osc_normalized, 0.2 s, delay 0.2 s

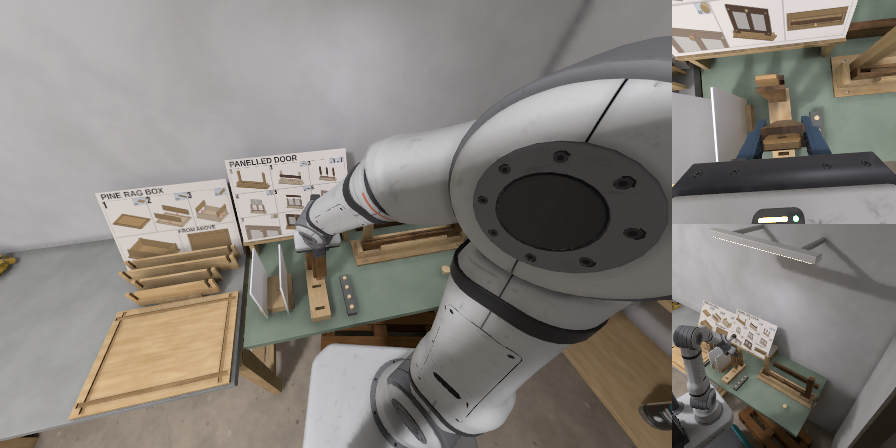R 393 232 238, 39 10 -92, 24 -97 0, 45. Base. Camera 3 155 766, 68 4 -73, 6 -100 0

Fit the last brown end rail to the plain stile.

[0.178, -0.200, 0.065, 0.000, 0.000, 0.000, 0.37, 0.000, 0.000, 0.000]
